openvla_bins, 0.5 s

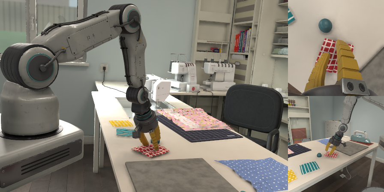R 38 195 1070, 26 82 51, 95 -13 -27, 38. Camera 412, 6 -98 -18

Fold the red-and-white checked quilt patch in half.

128 137 129 128 128 127 94
